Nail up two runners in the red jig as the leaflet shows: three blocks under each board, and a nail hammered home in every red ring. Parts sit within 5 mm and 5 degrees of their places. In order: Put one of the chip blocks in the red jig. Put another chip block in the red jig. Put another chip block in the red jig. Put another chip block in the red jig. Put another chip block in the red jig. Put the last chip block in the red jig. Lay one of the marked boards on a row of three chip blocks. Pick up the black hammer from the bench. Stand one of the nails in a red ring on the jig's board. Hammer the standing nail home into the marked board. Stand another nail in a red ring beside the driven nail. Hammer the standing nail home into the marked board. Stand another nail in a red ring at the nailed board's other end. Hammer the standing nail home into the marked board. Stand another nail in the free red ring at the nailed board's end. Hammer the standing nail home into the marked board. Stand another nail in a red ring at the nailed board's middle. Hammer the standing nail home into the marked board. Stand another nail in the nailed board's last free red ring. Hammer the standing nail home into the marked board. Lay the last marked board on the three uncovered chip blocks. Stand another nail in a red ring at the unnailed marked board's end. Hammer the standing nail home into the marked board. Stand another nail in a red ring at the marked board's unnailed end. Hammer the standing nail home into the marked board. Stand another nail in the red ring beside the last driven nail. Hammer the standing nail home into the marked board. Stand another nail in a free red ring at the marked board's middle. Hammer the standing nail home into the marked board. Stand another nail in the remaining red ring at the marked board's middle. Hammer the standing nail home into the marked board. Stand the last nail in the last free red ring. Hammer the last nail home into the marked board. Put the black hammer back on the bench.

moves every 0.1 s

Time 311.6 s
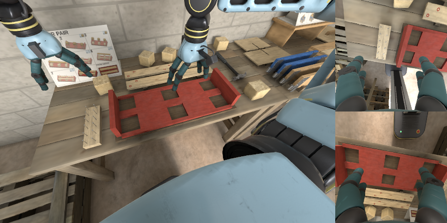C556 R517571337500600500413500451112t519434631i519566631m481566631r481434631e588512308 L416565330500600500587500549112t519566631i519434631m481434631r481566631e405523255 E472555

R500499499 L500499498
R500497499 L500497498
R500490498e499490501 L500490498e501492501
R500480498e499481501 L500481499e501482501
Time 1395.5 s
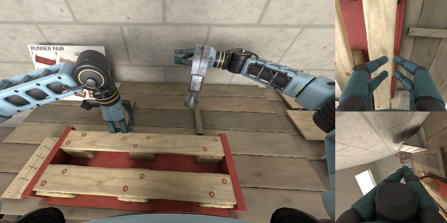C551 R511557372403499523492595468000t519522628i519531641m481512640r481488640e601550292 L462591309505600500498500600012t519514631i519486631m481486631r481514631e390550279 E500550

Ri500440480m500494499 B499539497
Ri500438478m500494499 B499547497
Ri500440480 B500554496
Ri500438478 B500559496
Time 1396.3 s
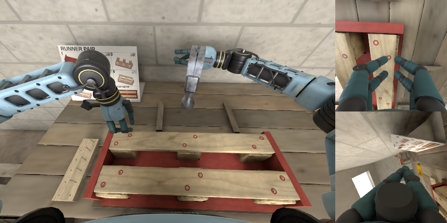C551 R512557372403500523492595468000t519522628i519531641m481513640r481488640e604550292 L462591309505600500498500600012t519514631i519486631m481486631r481514631e394550279 E500550

Ri500440480m500487497 B499571495
Ri500438478 B499570494
Ri500440480m500489497 B500567495
Ri500438478 B500563495
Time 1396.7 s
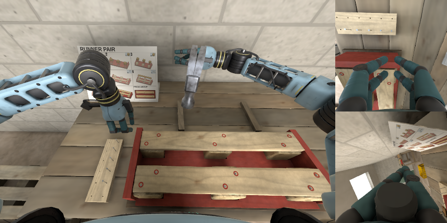C551 R512557372403500523492595468000t519522628i519531641m481509639r481488640e605550292 L462591309505600500498500600012t519514631i519486631m481486631r481514631e394550279 E500550

Ri500440480 B499557496
Ri500438478 B499551496
Ri500440480 B500544497
Ri500438478m500493499 B500537497
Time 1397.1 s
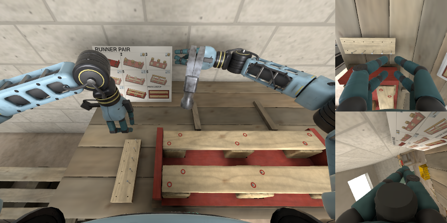C551 R512557372403500523493595469000t519522628i519531641m481508639r481488640e604550292 L463591309506600500498500600012t519514631i519486631m481486631r481514631e393550280 E500550

Ri500440480 B499528498
Ri500438478 B499519499
Ri500440480m500490498 B500509500
Ri500438478m500488497
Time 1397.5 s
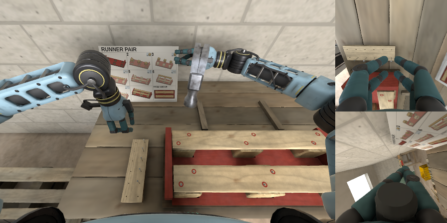C551 R512557372403500523492595469000t519522628i519531641m481513640r481488640e602550292 L463591309506600500498500600012t519514631i519486631m481486631r481514631e391550280 E500550

Ri500440480
Ri500438478
Ri500440480
Ri500438478
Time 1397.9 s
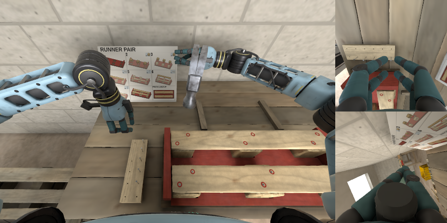C551 R512557372403500523492595468000t519522628i519531641m481509639r481488640e601550291 L462591309505600500498500600012t519514631i519486631m481486631r481514631e390550279 E500550

Ri500440480m500492498
Ri500438478
Ri500440480
Ri500438478m500492498
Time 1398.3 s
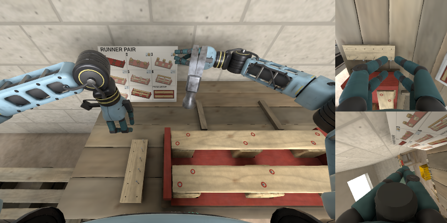C551 R512557372403500523492595468000t519522628i519531641m481509639r481488640e601550291 L462591309505600500498500600012t519514631i519486631m481486631r481514631e390550279 E500550

Ri500440480
Ri500438478
Ri500440480
R500501498i500438478 L500502499
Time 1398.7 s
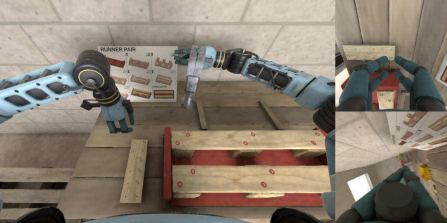C551 R512557372403500523492595468000t519522628i519531641m481509639r481488640e601550291 L462591309505600500498500600012t519514631i519486631m481486631r481514631e390550279 E500550

R500506498i500440480e498508501 L500508499e501509501
R500511498i500438478e498513501 L500512499e500513501
R500511499i500440480e498513501 L500512498e501514501
Ri500438478e498505502 L500505499
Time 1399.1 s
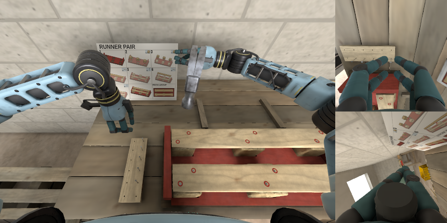C551 R512557372403500523492595468000t519522628i519531641m481509639r481488640e601551291 L462591309505600500498500600012t519514631i519486631m481486631r481514631e390549279 E500550

Ri500440480e498500502
Ri500438478e498497502
Ri500440480e498497501
Ri500438478m500493499e498497502
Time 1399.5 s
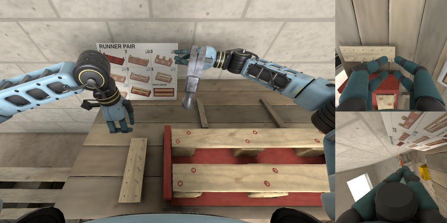C551 R512557372403500523492595468000t519522628i519531641m481510639r481488640e601551291 L462591309505600500498500600012t519514631i519486631m481486631r481514631e390549280 E500550

Ri500440480e498497502
Ri500438478e498496501
Ri500440480e498497502
Ri500438478e499497501
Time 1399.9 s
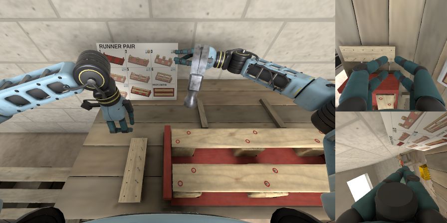C551 R512557372403500523492595468000t519522628i519531641m481514640r481488640e601551291 L462591309505600500498500600012t519514631i519486631m481486631r481514631e390549279 E500550

Ri500440480e499497501
Ri500438478m500488497e498496501
Ri500440480m500487497e499496501
Ri500438478e498496502
Ri500440480e498496502 L501503498
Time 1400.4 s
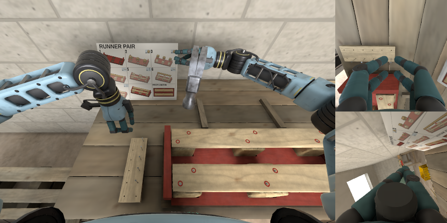C551 R512557372403500523492595468000t519522628i519531641m481511640r481488640e601551291 L462591309505600500498500600012t519514631i519486631m481486631r481514631e390549279 E500550

Ri500438478e498496502 L503509498
Ri500440480e498496502 L507519498
Ri500438478e498496502 L511532499
Ri500440480e498495502 L514541499
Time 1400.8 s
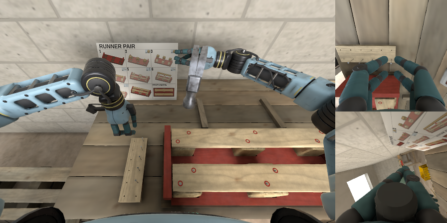C551 R512557372403500523492595468000t519522628i519531641m481510640r481488640e601551292 L464597309505600500498500600012t519514631i519486631m481486631r481514631e391552281 E500550

Ri500438478 L513543498
Ri500440480m500490498 L510538498
Ri500438478 L505530498
Ri500440480 L502525499
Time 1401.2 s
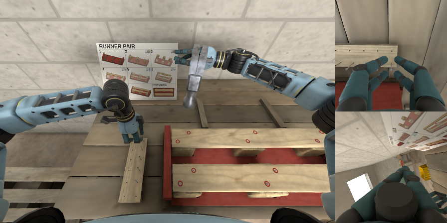C551 R512557372403500523492595468000t519522628i519531641m481512640r481488640e601551291 L468611309505600500498500600012t519514631i519486631m481486631r481514631e394557283 E500550

Ri500438478 L500522498
R499498498t500533463i500440480m500488497 L500518499
Ri500438478m500487497 L499511498
Ri500440480
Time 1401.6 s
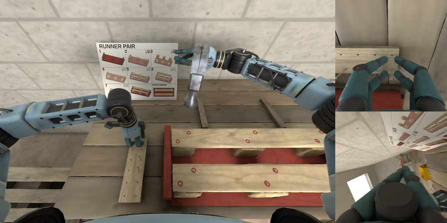C551 R512557372403500523492595468000t519522628i519531641m481510640r481488640e601551291 L468618309505600500498500600012t519514631i519486631m481486631r481514631e394560282 E500550

Ri500438478m500491498
Rt500534462i500440480m500492498 L500500499
Ri500438478
Ri500440480
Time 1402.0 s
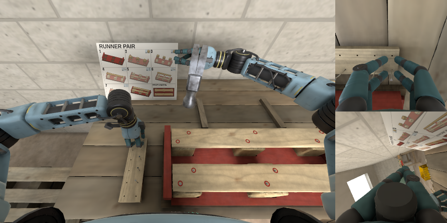C551 R512557372403500523492595468000t519522628i519531641m481512640r481488640e601551291 L468618309505600500498500600012t519514631i519486631m481486631r481514631e394560282 E500550

Ri500438478m500489497
Ri500440480m500489497
Ri500438478
Ri500440480m500490497
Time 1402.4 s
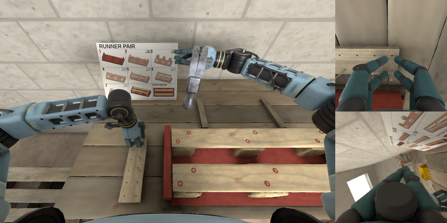C551 R512557372403500523492595468000t519522628i519531641m481508639r481488640e601551291 L468618309505600500498500600012t519514631i519486631m481486631r481514631e394560282 E500550

Ri500438478m500490497
Ri500440480
Ri500438478
Ri500440480
Ri500438478m500493498 Lt500494500i500505500m500505500r500494500
Ri500440480
Ri500438478m500494499 Lt500494500i500505500m500505500r500494500
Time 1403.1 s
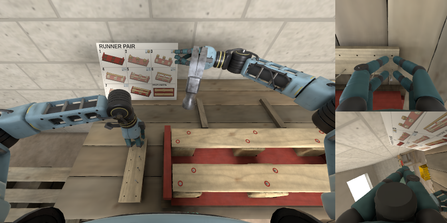C551 R512557372403500523492595468000t519522628i519531641m481506638r481488640e601551291 L468618309505600500498500600005t519510631i519489631m481489631r481511631e394560282 E500550

Ri500440480 Lt500494500i500505500m500505500r500494500
Ri500438478m500494499 Li500505500m500505500r500495500
Ri500440480m500494499 Lt500499499i500502499m500501499r500498499
Ri500438478m500495499 Lt500499499i500502499m500502499r500497498
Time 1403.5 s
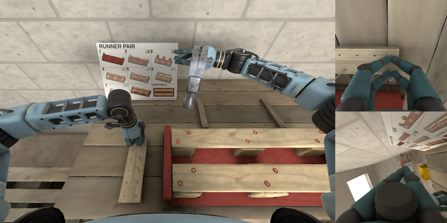C551 R512557372403500523492595468000t519522628i519531641m481511640r481488640e601551291 L468618309505600500498500600000t519506631i519492631m481492631r481508632e394560282 E500550

Ri500440480
Ri500438478 Li500502499m500502499
Ri500440480
Ri500438478 L500499499
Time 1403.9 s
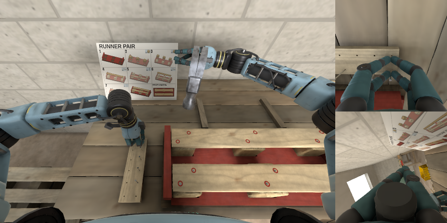C551 R512557372403500523492595468000t519522628i519531641m481512640r481488640e601551291 L468618309505600500498500600000t519506631i519492631m481492631r481508631e394560282 E500550

Ri500440480m500491498 L500496499
Ri500438478 L500492499
Ri500440480 L500486499
Ri500438478 L498483499
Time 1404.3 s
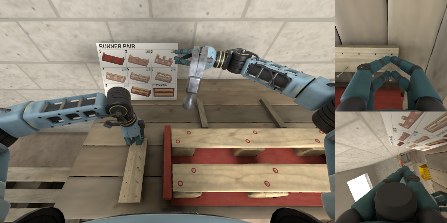C551 R512557372403500523492595468000t519522628i519531641m481511640r481488640e601551291 L468616309505600500498500600000t519506631i519492631m481492631r481508631e394560282 E500550

Ri500440480m500491498 L492484499
Ri500438478 L484489499
Ri500440480 L476494499
Ri500438478 L473498499
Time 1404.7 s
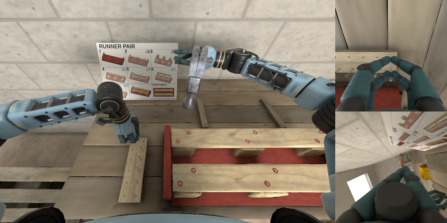C551 R512557372403500523492595468000t519522628i519531641m481511640r481488640e601551291 L463611309505600500498500600000t519506631i519492631m481492631r481508631e390558279 E500550

Ri500440480 L479503499
Ri500438478 L488505499
Ri500440480
Ri500438478m500490498 L499502499
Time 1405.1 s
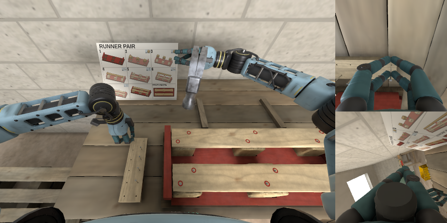C551 R512557372403500523492595468000t519522628i519531641m481511640r481488640e601551291 L458613309505600500498500600000t519506631i519492631m481492631r481508631e387558275 E500550

Ri500440480
Ri500438478
Ri500440480m500491498
Ri500438478m500492498
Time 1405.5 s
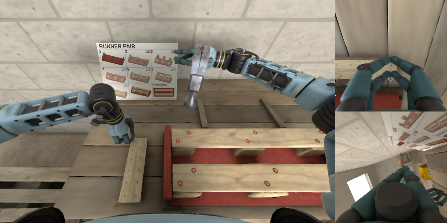C551 R512557372403500523492595468000t519522628i519531641m481512640r481488640e601551291 L458613309505600500498500600000t519506631i519492631m481492631r481508631e387558275 E500550

Ri500440480
Ri500438478m500489497
Ri500440480m500488497
Ri500438478
Ri500440480m500488497
Ri500438478
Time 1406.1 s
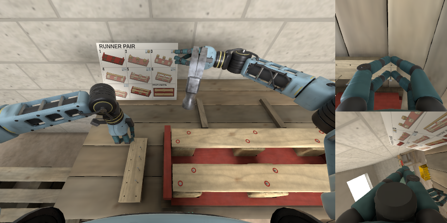C551 R512557372403500523492595468000t519522628i519531641m481509639r481488640e601551291 L458613309505600500498500600000t519506631i519492631m481492631r481508631e387558275 E500550

Ri500440480m500490498 L500501499
Ri500438478 L500503499
Ri500440480m500492498 L500505499
Ri500438478
